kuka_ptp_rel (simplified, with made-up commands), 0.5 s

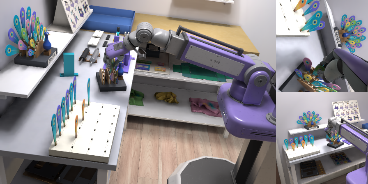R joints -5 105 36 -13 -62 -23, 678 11 108, 15 -43 -89, 94 34 -1, 0, tips 15 39 122, 24 55 121, 6 54 123, -8 29 64, -18 31 56. Torso joints 493. Base. Camera 535 1206 698, 1 -86 -51, -99 -7 11

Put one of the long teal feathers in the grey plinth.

PTP_REL {A1 -0.85, A2 1.97, A3 4.2, A4 -0.40, A5 -2.10, A6 0.39}
GRIP(15.0)
SET_thumb({thumb_x -0.1, thumb_y -7.0, thumb_z 0.3})
SET_index({index_x 0.1, index_y 7.4, index_z 2.4})
SET_middle({middle_x 0.1, middle_y 9.1, middle_z 0.3})
SET_ring({ring_x -0.6, ring_y 0.9, ring_z 10.7})
SET_little({little_x -1.1, little_y 0.0, little_z 6.1})
